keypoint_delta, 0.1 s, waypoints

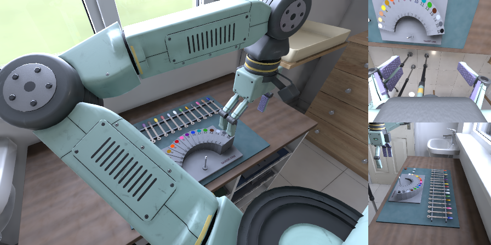R 149 317 325, 0 100 0, 82 0 57, 120. Base. Camera 546, -2 70 71, 100 3 0

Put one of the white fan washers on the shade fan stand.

R497501499 B500500500
